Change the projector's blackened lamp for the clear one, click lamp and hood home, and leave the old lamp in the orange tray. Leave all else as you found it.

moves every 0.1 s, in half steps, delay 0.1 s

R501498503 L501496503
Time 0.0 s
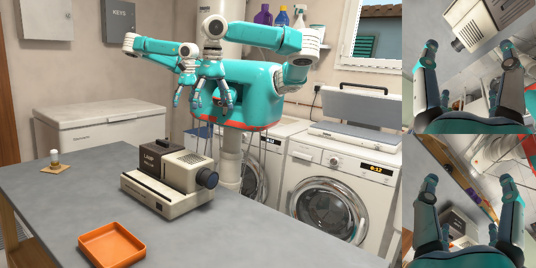C518 R486562562501600500579499439126t500427623i572500623m500572623r428500623e422506597 L506543469500600499421500562126t500573623i573500623m500427623r427500623e576500485

B500500502
B500500508
B499500518
B499500529
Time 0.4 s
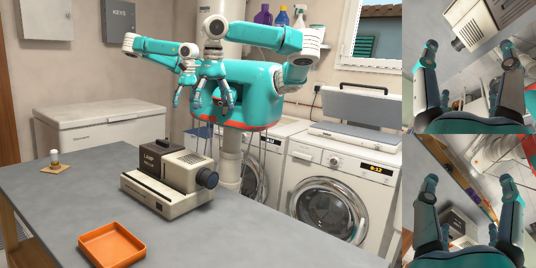C518 R486562561501600500581499441126t500427623i572500623m500572623r428500623e422506595 L508543469500600499420501560126t500573623i573500623m500427623r427500623e578500486

R504496501 L506496502 B499501536
B498503543
L501500498 B498504550
R502498501 B498505558
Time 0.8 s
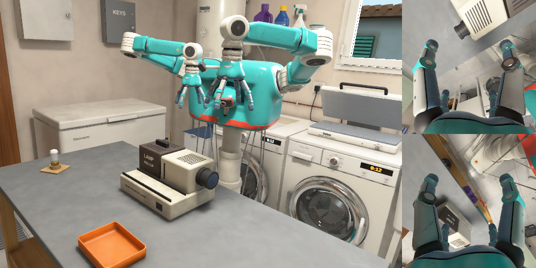C518 R491562556501600500587499451126t500427623i572500623m500572623r428500623e423506581 L525543467500600499413501550126t500573623i573500623m500427623r427500623e592500492

L504498501 B498507563
B498509569
B498512574
R500498500 L500498500 B498514578
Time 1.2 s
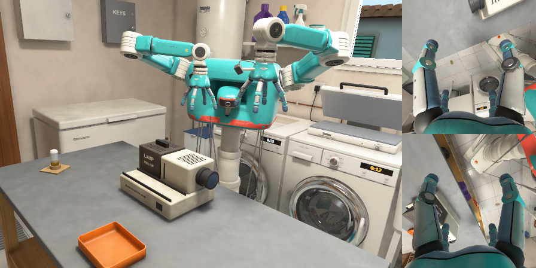C518 R501562549501600500595499469126t500427623i572500623m500572623r428500623e429506560 L551543468500600499405500532126t500573623i573500623m500427623r427500623e612500506

B498516583
L502498501 B499519587
R502498501 B500521587
L503498499 B500524583
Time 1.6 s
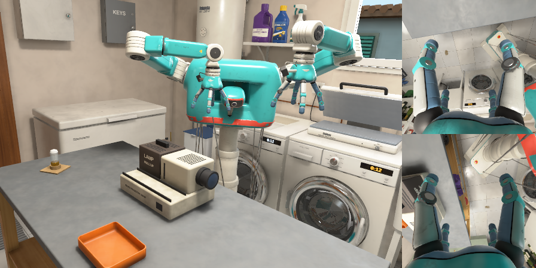C518 R515562542501600500600499493126t500427623i572500623m500572623r428500623e442506535 L583543476500600500400500507126t500573623i573500623m500427623r427500623e633500528

B500526578
B500529574
B500532567
B500535562
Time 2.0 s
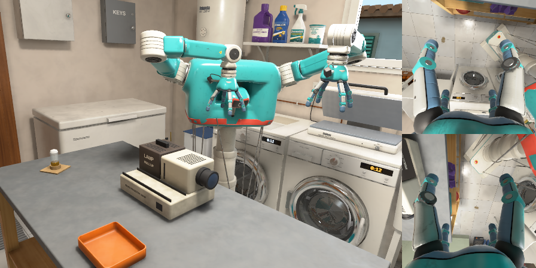C518 R529562538501600500598499517126t500427623i572500623m500572623r428500623e460506513 L611543490500600500401500484126t500573623i573500623m500427623r427500623e647500552

B499537559
B499540551
B499542547
B499544541
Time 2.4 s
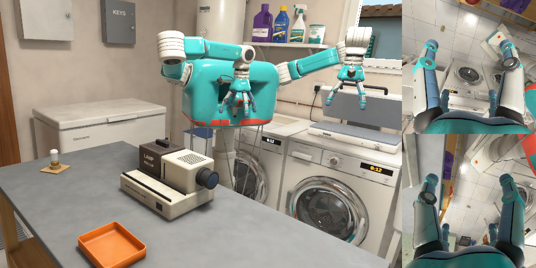C518 R540562536501600501593499536126t500427623i572500623m500572623r428500623e477506499 L630543504501600500406500465126t500573623i573500623m500427623r427500623e654500572

B499546527
L496498499 B498548520
B498549514
B497549511
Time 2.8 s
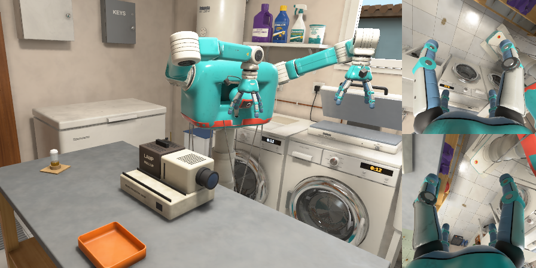C518 R545562535500600501590499543126t500427623i572500623m500572623r428500623e485506494 L637543510501600500409500458126t500573623i573500623m500427623r427500623e656500580

hold
L497498501
hold
hold
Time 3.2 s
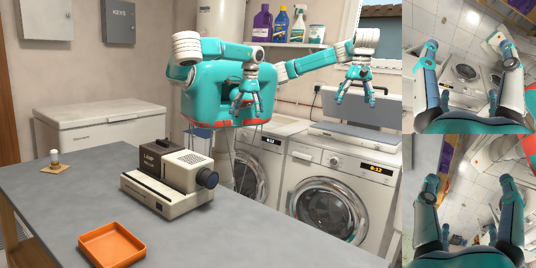C518 R546562535500600501590499543126t500427623i572500623m500572623r428500623e486506493 L637543510501600500409500458126t500573623i573500623m500427623r427500623e656500580

R499498502
hold
L497496501
hold
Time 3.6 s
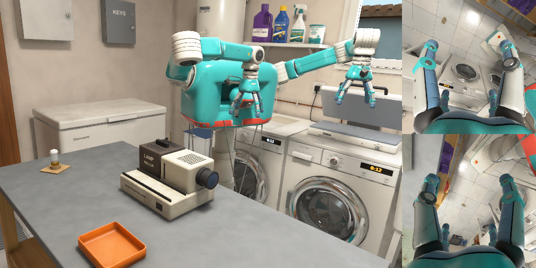C518 R546562535500600501590499543126t500427623i572500623m500572623r428500623e486506493 L637543510501600500409500458126t500573623i573500623m500427623r427500623e656500580

hold
hold
R481498494500502500500t500506500i494500500m500494500r506500500 B500500500
R461502483500506500500t500512500i488500500m500488500r512500500
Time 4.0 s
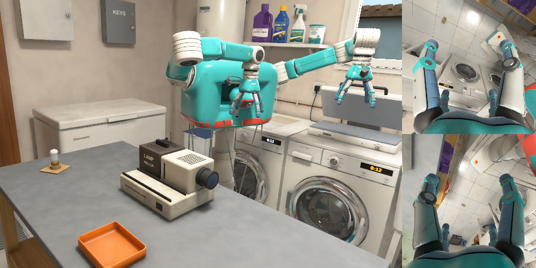C518 R544562534500600501591500542126t500428623i571500623m500571623r429500623e484506493 L637543510501600500409500458126t500573623i573500623m500427623r427500623e656500579

R437504469500510500500
R420506461500512500500t500510499i490500499m500490499r510500499 L503498505
R407504461500514500500t500506500i490500500m500490500r510500500
R401504457500516500500t500506500i489500500m500489500r511500500 L496494505
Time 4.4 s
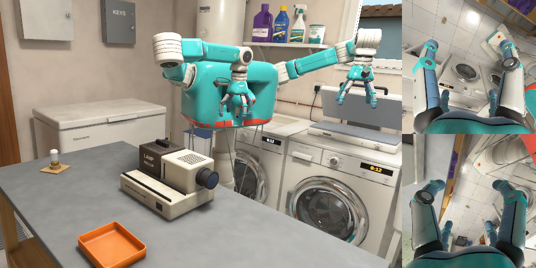C518 R529563526501600501594499535102t500442623i557500623m500557623r443500623e463508492 L638543511501600500409500458126t500573623i573500623m500427623r427500623e656500580

R399506450499516502500t500505500i488500500m500488500r512500500 L496498494
R400508450499516502500t500506500i489500500m500489500r511500500 L499500496
R401508455500516500500t500507500i489500500m500489500r511500500
R401506457500516500500t500508500i488500500m500488500r512500500
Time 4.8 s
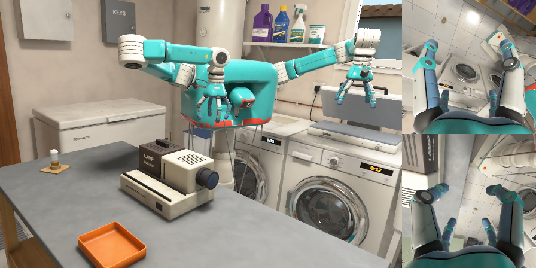C518 R510565516501600501597499524085t500448623i546500623m500546623r454500623e442510498 L638543510500600500409500458126t500573623i573500623m500427623r427500623e655500580

R399506454499516502500t500508500i488500500m500488500r512500500
R400506450499516502500t500508500i488500500m500488500r512500500
R402508451499514502500t500510500i495500500m500495500r505500500
R403508456499514502500t500512500i495500500m500495500r505500500
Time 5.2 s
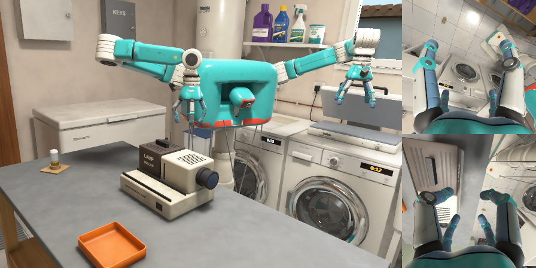C518 R485568504500600501599500512060t500459623i532500623m500532623r468500623e414510521 L638543510500600500409500458126t500573623i573500623m500427623r427500623e655500580

R409514457498514499500t500512500
R422520462498514499500t500508498i484500496m500484496r516500496
R447524474499510502500t500503500i499500500m500499500r501500500
R473522487t500501500i501500500m500501500r499500500
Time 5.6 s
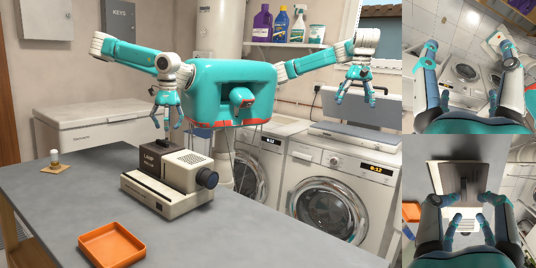C518 R469572496500600500600500502040t500470622i524500622m500524622r476500622e407508533 L638543511501600500409500458126t500573623i573500623m500427623r427500623e655500580

R489514496
hold
hold
R501496503500502500500
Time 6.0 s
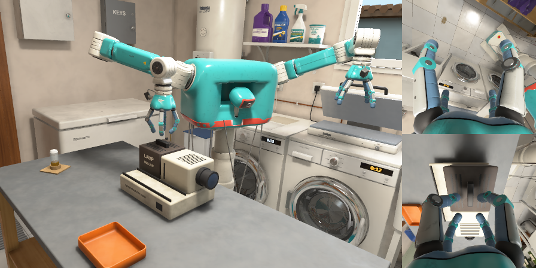C518 R468574495500600500600500502046t500470623i529500623m500529623r471500623e407508534 L638543511501600500409500458126t500573623i573500623m500427623r427500623e655500580

hold
hold
hold
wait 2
R499496502
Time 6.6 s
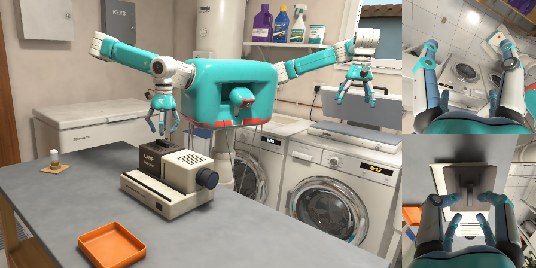C518 R468574495500600500600500501046t500470623i529500623m500529623r471500623e407508534 L638543511501600500409500458126t500573623i573500623m500427623r427500623e655500580

hold
hold
hold
R496508507
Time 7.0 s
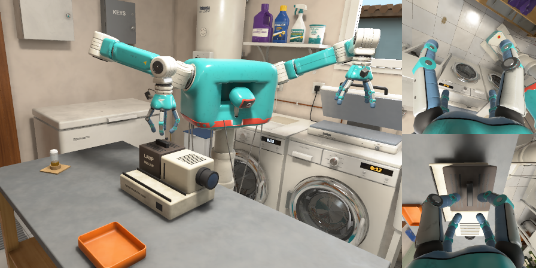C518 R468574495500600500600500501046t500470623i529500623m500529623r471500623e407508534 L638543511501600500409500458126t500573623i573500623m500427623r427500623e655500580

R494520513500498500500
R496534511
R498544506
R499540502
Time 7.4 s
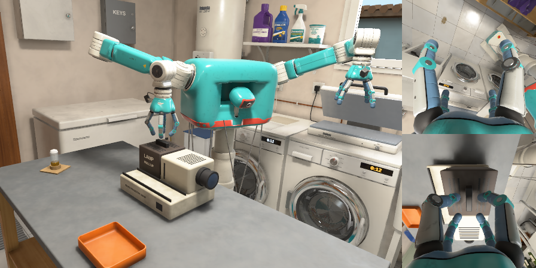C518 R467580497500600500600500502046t500470623i529500623m500529623r471500623e407509533 L638543511501600500409500458126t500573623i573500623m500427623r427500623e655500580

R499526502
R499512502
hold
hold
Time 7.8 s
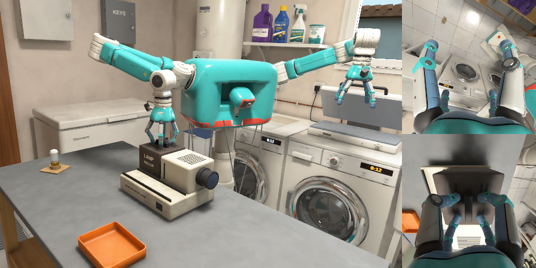C518 R467585497500600500600500502046t500470623i529500623m500529623r471500623e407510532 L638543511501600500409500458126t500573623i573500623m500427623r427500623e655500580

hold
Rt500508500i492500500m500492500r508500500
Rt500512500i488500500m500488500r512500500
Rt500512500i488500500m500488500r512500500
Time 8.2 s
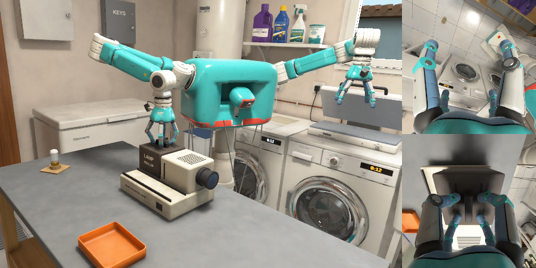C518 R467585497500600500600500502040t500473623i527500623m500527623r473500623e407510532 L638543511501600500409500458126t500573623i573500623m500427623r427500623e655500580

Rt500511500i488500500m500488500r512500500
Rt500509496i487500494m500487494r513500494
Rt500518489i475500484m500475484r525500484
Rt500523483i468500474m500468474r532500474
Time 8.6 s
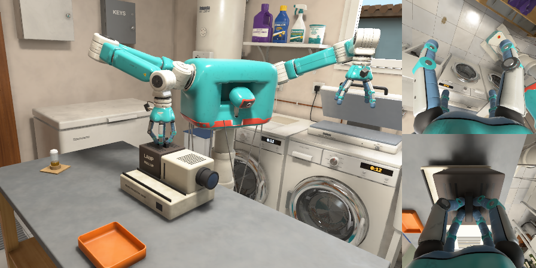C518 R467585497500600500600500502020t500483623i516500623m500516623r483500623e407510532 L638543511501600500409500458126t500573623i573500623m500427623r427500623e655500580

Rt500522485i470500477m500470477r531500477
Rt500520486i471500478
Rt500520487
R499484502
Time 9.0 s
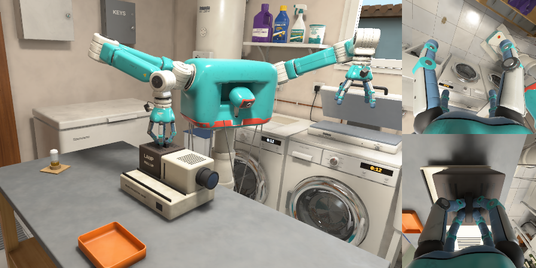C518 R467586497500600500600500502017t500485621i515500622m500515622r484500622e407510532 L638543510501600500409500458126t500573623i573500623m500427623r427500623e655500580

R499466502
R499442502
R499418502
R500408500t500523484i467500473m500467473r533500473
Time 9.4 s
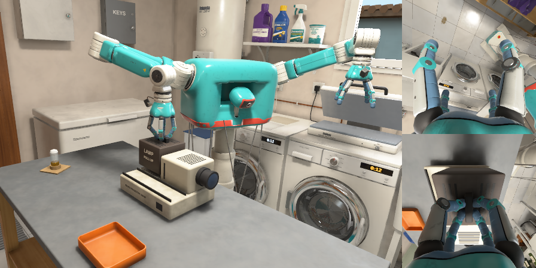C518 R467577497500600500600500502017t500485621i515500622m500515622r484500622e407507536 L638543510501600500409500458126t500573623i573500623m500427623r427500623e655500580

R498412499t500525481i464500468m500464468r536500468
R486426491t500528478i462500464m500462463r539500463
R470444475
R450464458t500527479
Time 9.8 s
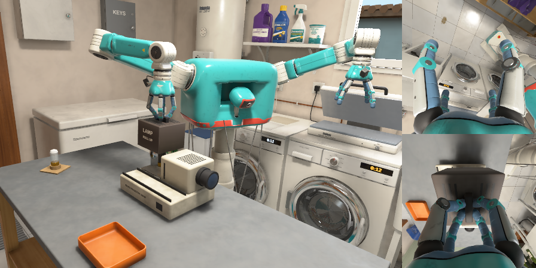C518 R465560495500600500600500502016t500486621i515500622m500515622r484500622e406506538 L638543510501600500409500458126t500573623i573500623m500427623r427500623e655500580

R432482444e495504509
R422498436e494508504
R421510432
R421524434
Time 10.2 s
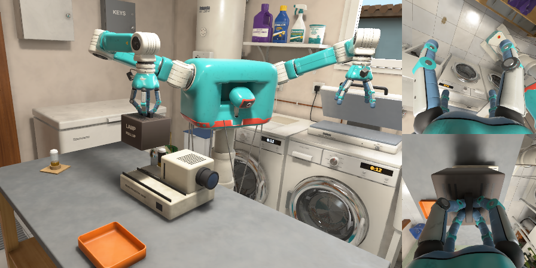C518 R450557483500600500600500502016t500486621i515500622m500515622r484500622e405507539 L638543510501600500409500458126t500573623i573500623m500427623r427500623e655500580

R424536437
R427544440
R431552441
R434560445
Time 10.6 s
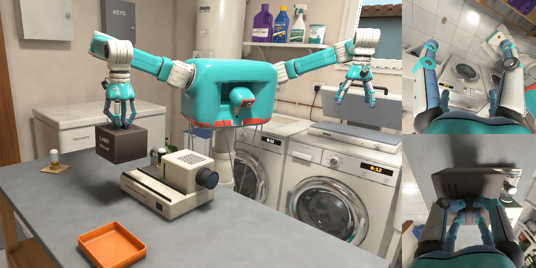C518 R434566468500600501600500502016t500486621i515500622m500515622r484500622e407508535 L638543510501600500409500458126t500573623i573500623m500427623r427500623e655500580

R441568449
R454574462
R471580478
R487582489
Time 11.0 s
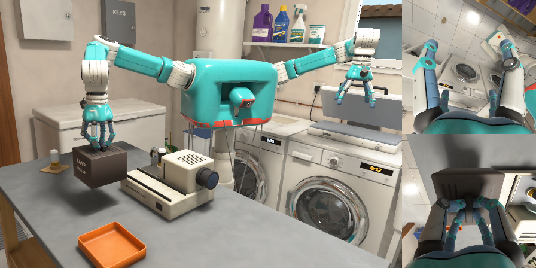C518 R423582458500600500600500502016t500486621i515500622m500515622r484500622e409513527 L638543510501600500409500458126t500573623i573500623m500427623r427500623e655500580

R495580496
R499568502
R499548502
R499524502
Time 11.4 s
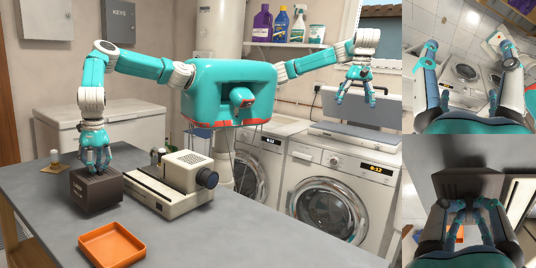C518 R422599457500600500600500502016t500486621i515500622m500515622r484500622e410517523 L638543510501600500409500458126t500573623i573500623m500427623r427500623e655500580

R501506503
hold
hold
hold
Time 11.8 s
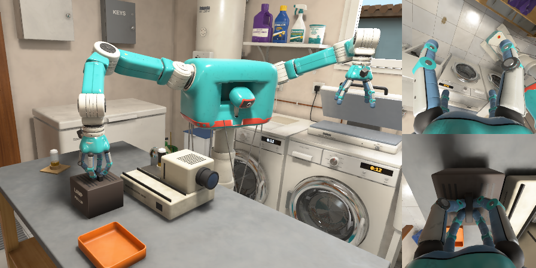C518 R422601457500600500600500502016t500486621i515500622m500515622r484500622e410518523 L638543511501600500409500458126t500573623i573500623m500427623r427500623e655500580

Rt500515492i477500485m500476485r524500485
R500496500t500501500i499500500m500499500r501500500
Rt500499500i501500500m500501500r499500500
Rt500498499i503500500m500503500r497500500
